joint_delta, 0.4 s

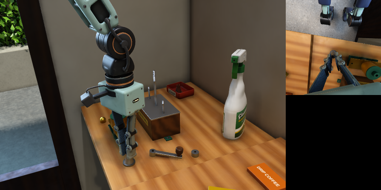R joints 22 25 15 129 -13 28 -15, 392 -54 45, -1 0 -100, -32 95 0, 14. Torso joints 240. Base. Camera 195 -597 466, 38 82 -43, 89 -45 -7

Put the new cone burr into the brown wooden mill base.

R515464520492519544474493
